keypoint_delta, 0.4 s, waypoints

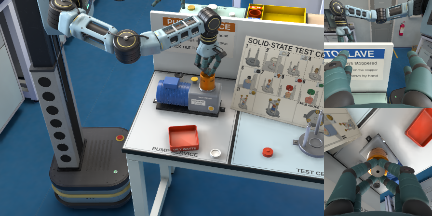R 127 1053 1381, 0 100 0, -80 0 -60, 0, tips 19 -7 129, 19 7 130, -19 7 130, -19 -7 130. L -16 957 1745, -24 11 -96, -97 1 25, 112, tips 19 66 131, 19 -66 131, -19 -66 131, -19 66 131. Base. Camera 2050, -3 67 74, 100 5 0

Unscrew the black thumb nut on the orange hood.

R500499499481499510516499494t499508496i500486493m500484492r500516492 L500500500 B500500500
